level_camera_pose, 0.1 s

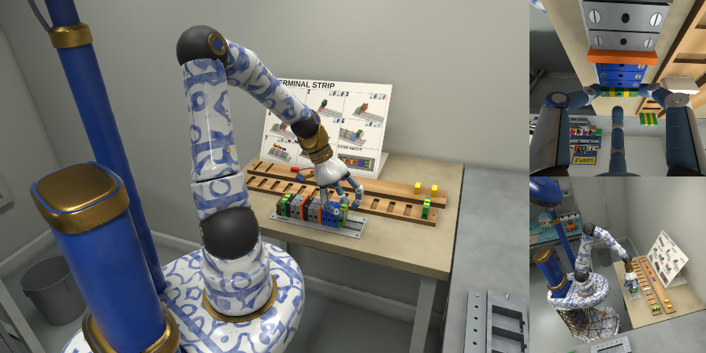R 165 610 833, 40 90 -20, 77 -21 60, 43, tips 0 -33 147, 31 20 147, -15 9 142. Base. Camera 675, -5 51 86, 100 9 0
R541652458540590480577479560043t500500500i500500500m500500500 B500500500

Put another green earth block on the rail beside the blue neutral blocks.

R541654458540590480577479560028t500513496i488483494m500500499
